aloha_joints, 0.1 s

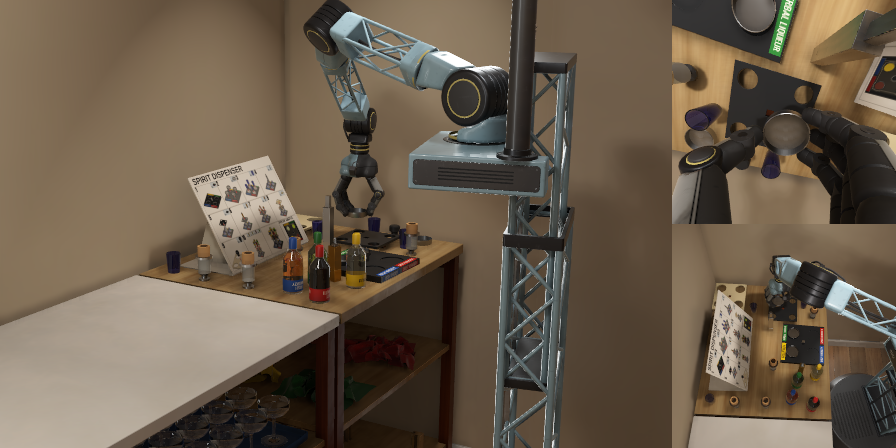R joints 23 70 -44 90 -116 -47 86, 513 -570 116, 2 -1 -100, 100 0 2, 59, tips 0 -39 175, 30 32 177, 0 43 178, -30 30 177. Torso joints 708. Base. Camera -311 2367 827, 28 -93 -24, -96 -29 1
[0.396, 1.224, -0.773, 1.570, -2.026, -0.828, 1.493, 0.39, 0.000, -0.039, 0.175, 0.030, 0.032, 0.177, 0.000, 0.043, 0.178, -0.030, 0.030, 0.177, 0.708, 0.000, 0.000, 0.000]

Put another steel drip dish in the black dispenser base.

[0.367, 1.149, -0.733, 1.757, -1.989, -0.736, 1.374, 0.29, 0.000, -0.020, 0.171, 0.030, 0.025, 0.175, 0.000, 0.025, 0.175, -0.030, 0.025, 0.175, 0.707, 0.000, 0.000, 0.000]
